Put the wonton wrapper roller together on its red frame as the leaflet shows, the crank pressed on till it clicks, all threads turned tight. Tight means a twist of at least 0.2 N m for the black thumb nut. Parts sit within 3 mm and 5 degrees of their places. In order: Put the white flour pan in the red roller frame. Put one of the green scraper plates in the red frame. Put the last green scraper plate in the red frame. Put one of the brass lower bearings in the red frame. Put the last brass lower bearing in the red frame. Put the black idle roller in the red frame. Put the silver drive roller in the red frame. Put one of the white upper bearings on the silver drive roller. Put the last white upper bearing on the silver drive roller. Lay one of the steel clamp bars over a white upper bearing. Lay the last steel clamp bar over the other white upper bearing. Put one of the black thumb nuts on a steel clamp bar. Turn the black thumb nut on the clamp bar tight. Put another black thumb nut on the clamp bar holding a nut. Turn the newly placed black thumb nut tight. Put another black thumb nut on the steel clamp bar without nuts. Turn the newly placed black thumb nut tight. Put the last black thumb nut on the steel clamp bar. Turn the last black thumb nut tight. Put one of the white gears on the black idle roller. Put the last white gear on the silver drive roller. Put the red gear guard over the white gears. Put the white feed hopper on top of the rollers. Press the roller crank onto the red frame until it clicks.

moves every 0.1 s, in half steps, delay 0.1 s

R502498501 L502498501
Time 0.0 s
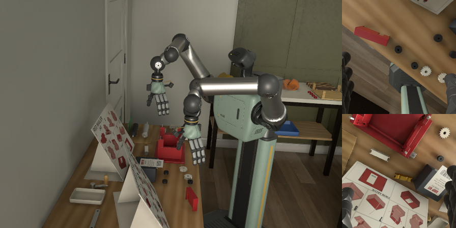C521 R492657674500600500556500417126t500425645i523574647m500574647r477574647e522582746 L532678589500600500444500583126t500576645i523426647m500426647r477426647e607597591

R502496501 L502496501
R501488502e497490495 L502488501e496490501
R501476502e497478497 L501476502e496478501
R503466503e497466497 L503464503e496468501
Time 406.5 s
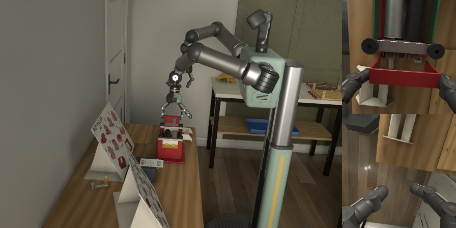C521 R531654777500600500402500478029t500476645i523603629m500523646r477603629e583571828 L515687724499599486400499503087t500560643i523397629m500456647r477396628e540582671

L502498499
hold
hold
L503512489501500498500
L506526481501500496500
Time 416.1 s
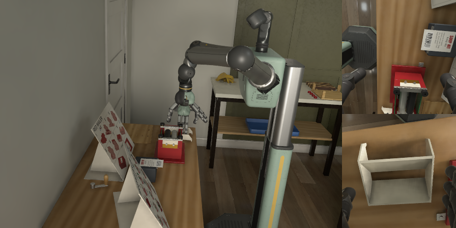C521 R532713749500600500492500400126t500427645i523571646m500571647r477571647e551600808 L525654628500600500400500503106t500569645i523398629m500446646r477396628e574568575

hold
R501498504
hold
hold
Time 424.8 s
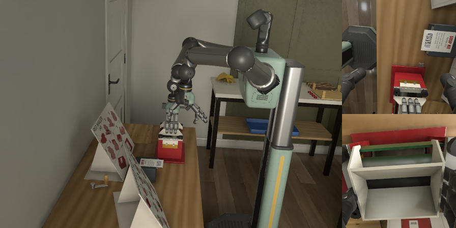C521 R514691693500600501497501400108t500435646i523561647m500561647r477561647e537589756 L525654628500600500400500503106t500569645i523397629m500446646r477396628e574568575

R503506503
R501502502
R501500502
hold
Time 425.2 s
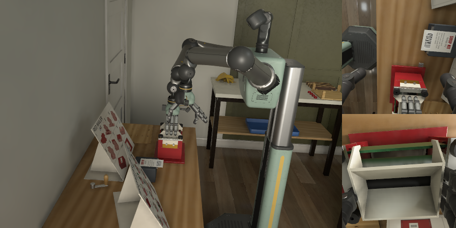C521 R514692693500600501497501400108t500435646i523561647m500561647r477561647e537590756 L525654628500600500400500503106t500569645i523398629m500446646r477396628e574568575

hold
R504502501
R504506501
R503506503
hold
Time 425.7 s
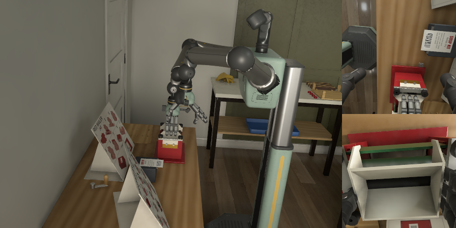C521 R514694693500600501497501400108t500435646i523561646m500561647r477561647e537590756 L525654628500600500400500503106t500569645i523398629m500446646r477396628e574568575

hold
Rt500508502i500495501m500495501r500496501
Rt500499500i500499500m500499500r500499500
Ri500501500m500501500r500501500
hold
Rt500500501i500501500m500501500r500501500
R502500501t500499500i500501500m500501500r500501500
Rt500496500i500505500m500505500r500505500
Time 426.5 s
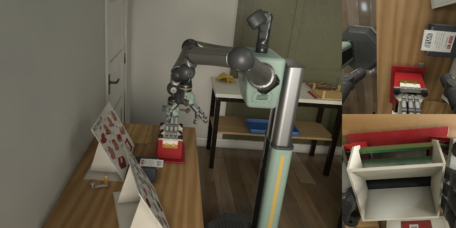C521 R514694693500600501497501400113t500432645i523563646m500563646r477563647e537591756 L525654628500600500400500503106t500569645i523397629m500446646r477396628e574568575

Rt500495500i500506500m500506500r500505500
Rt500497500i500504500m500504500
Rt500500499
R503490503t500501500
R503478503t500501500
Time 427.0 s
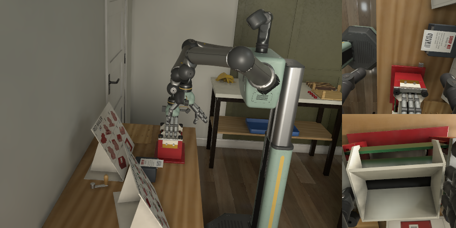C521 R514694693500600501497501400121t500429645i523569646m500569646r477568647e537590756 L525654628500600500400500503106t500569645i523398629m500446646r477396628e574568575

R501468502
R502464501
R502470501
hold
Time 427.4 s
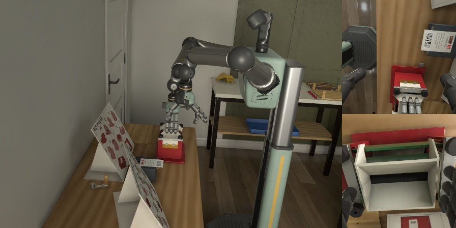C521 R514687693499600501497501400121t500430645i523569646m500569646r477568647e538587757 L525654628500600500400500503106t500569645i523398629m500446646r477396628e574568575

hold
R501498502
hold
Ri500502500r500502499
Rt500498500i500508498m500502500r500510497
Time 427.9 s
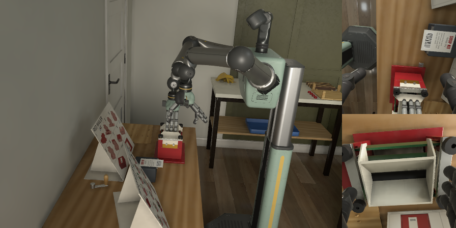C521 R514686693500600501497501400121t500430645i523569646m500569646r477568647e538586757 L525654628500600500400500503106t500569645i523398629m500446646r477396628e574568575

Rt500496500i500523491m500504500r500519492
Rt500495500i500525488m500505500r500527487
Ri500519489
Ri500511492r500513492
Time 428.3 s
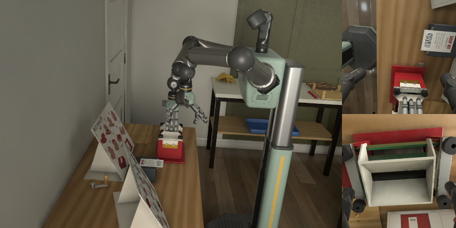C521 R514686693500600501497501400126t500425645i523594636m500574646r477594636e538586757 L525654628500600500400500503106t500569645i523397629m500446646r477396628e574568575

Ri500508494r500508494
Rr500506495
Ri500504497
R504484501500506500500t500504500m500495501
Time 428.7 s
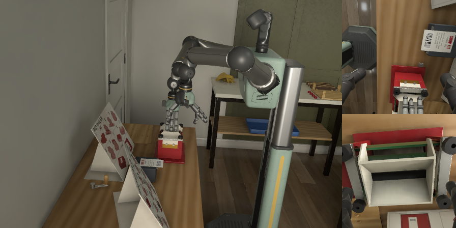C521 R514686693500600501497501400126t500424645i523602630m500574646r477602630e538586757 L525654628500600500400500503106t500569645i523398629m500446646r477396628e574568575

R504458501500514500500t500507500m500492501e506476502
R501432502498520499500t500510499m500489500e513448500
R503414503498524499500t500510499m500489499e521428500
R503408503500526500500t500509499m500490499e526424497
